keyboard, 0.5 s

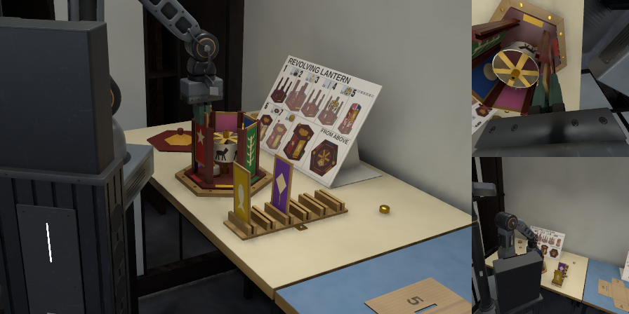R -77 465 1423, 0 100 0, -86 0 -50, 3. Base. Camera 1449, 1 37 93, 100 -2 0

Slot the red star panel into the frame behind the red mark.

> d1 f33 x3
